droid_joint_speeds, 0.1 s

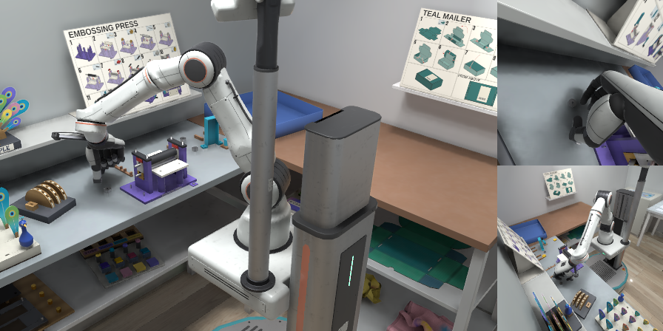R joints -24 24 102 -62 58 84, 656 144 27, 0 1 -100, 71 -71 -1, 18, tips 24 39 155, 25 94 157, 9 62 105, -14 57 94, -30 55 84. Torso joints 401. Base. Camera -752 971 889, 60 -66 -46, -73 -68 2

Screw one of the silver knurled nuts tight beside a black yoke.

[0.03, 0.10, -0.04, -0.12, -0.15, 0.01, 0.86, 0.000, 0.000, 0.000, 0.000, 0.000, 0.000, 0.000, 0.000, 0.000, 0.000, 0.000, 0.000, 0.000, 0.000, 0.000, 0.000, 0.000, 0.000, 0.00]
